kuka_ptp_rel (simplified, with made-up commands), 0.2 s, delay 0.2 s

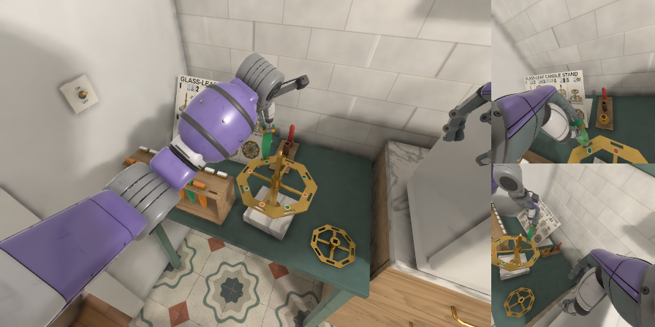R joints 62 68 -19 119 75 -89 23, 439 -300 1172, -1 0 -100, 97 25 0, 41, tips 15 19 124, 24 75 125, 6 75 125, -10 40 66. L joints 70 5 -38 77 12 -88 61, 633 25 1036, 8 -23 -97, -93 -37 1, 7, tips 15 -36 124, 23 -58 125, 6 -58 125, -10 -43 56. Torso joints 504. Base. Camera 123 12 1400, 70 10 -71, 14 -99 0

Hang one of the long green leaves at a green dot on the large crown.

L: PTP_REL {A1 -2.10, A2 -0.17, A3 -0.29, A4 -2.01, A5 -0.77, A6 3.40, A7 0.29}
L: GRIP(0.0)
